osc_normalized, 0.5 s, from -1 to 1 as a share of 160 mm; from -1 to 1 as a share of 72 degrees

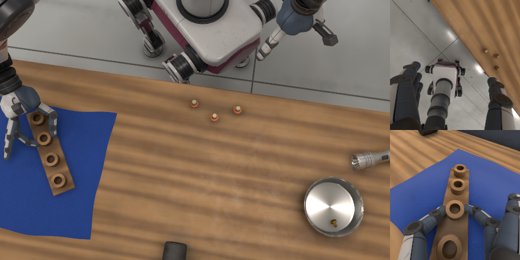R 241 -695 864, 78 -12 -61, -7 -99 11, 30, tips 0 -25 144, 23 99 133, 0 22 146, -23 98 133. L 452 -90 1065, 0 0 -100, 0 -100 0, 126, tips 0 76 145, 23 -74 147, 0 -74 147, -23 -74 147. Camera 652 -510 1918, -17 14 -98, 60 80 1

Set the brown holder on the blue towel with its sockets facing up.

[0.033, -0.049, 0.309, 0.000, 0.001, -0.040, 0.77, 0.000, 0.018, -0.008, 0.000, -0.044, 0.032, 0.000, -0.027, -0.018, 0.000, -0.043, 0.032, 0.000, 0.000, 0.000, 0.000, 0.000, 0.000, -1.00, 0.000, 0.000, 0.000, 0.000, 0.000, 0.000, 0.000, 0.000, 0.000, 0.000, 0.000, 0.000]
